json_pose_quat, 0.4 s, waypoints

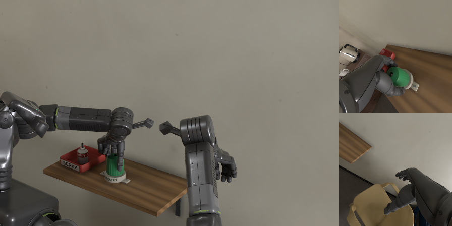R 410 -399 228, 0 0 -100, 100 0 0, 96, tips 15 -12 123, 21 106 124, 4 106 125, -13 107 122, -28 104 102. L 610 74 60, 0 0 -100, -53 -85 0, 65, tips 15 -7 124, 24 -87 125, 7 -87 125, -10 -40 66, -22 -39 60. Base. Camera -732 -1006 962, 78 50 -38, 56 -83 4
{"right": {"position": [0.410, -0.399, 0.228], "rotation": [0.001, -0.708, -0.707, 0.000], "gripper": 0.096, "thumb": [0.015, -0.012, 0.123], "index": [0.021, 0.106, 0.124], "middle": [0.004, 0.106, 0.125], "ring": [-0.013, 0.107, 0.122], "little": [-0.028, 0.104, 0.102]}, "left": {"position": [0.610, 0.074, 0.060], "rotation": [0.002, 0.962, -0.273, 0.000], "gripper": 0.065, "thumb": [0.015, -0.007, 0.124], "index": [0.024, -0.087, 0.125], "middle": [0.007, -0.087, 0.125], "ring": [-0.010, -0.040, 0.066], "little": [-0.022, -0.039, 0.060]}, "base": [0.000, 0.000, 0.000]}

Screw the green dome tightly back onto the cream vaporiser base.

{"left": {"position": [0.609, 0.073, 0.062], "rotation": [0.001, 0.998, -0.059, -0.001], "middle": [0.007, -0.086, 0.125], "little": [-0.021, -0.039, 0.060]}}
